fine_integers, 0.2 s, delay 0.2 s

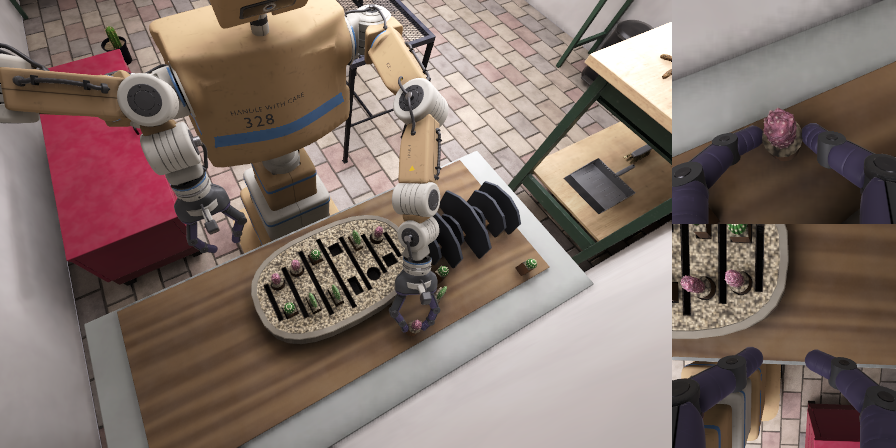R 367 -249 222, 24 0 -97, 0 -100 0, 31, tips 0 -24 146, 0 24 147. L 673 57 52, 61 -25 -75, -38 -92 -1, 27, tips 0 21 146, 0 -23 147. Base. Camera 725 -198 872, -40 23 -89, 46 89 3
36682,-24937,22246,-31169,-30,-3875,3081,0,-2386,14625,0,2355,14697,67300,5722,5246,27711,-5501,10395,2684,0,2081,14625,0,-2264,14670,0,0,0

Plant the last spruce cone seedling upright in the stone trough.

36688,-24927,22245,-31167,-29,-3873,3100,0,-2343,14632,0,2365,14692,66153,5511,9882,27859,-5161,10442,1020,0,1681,14525,0,-1664,14570,4,-6,0
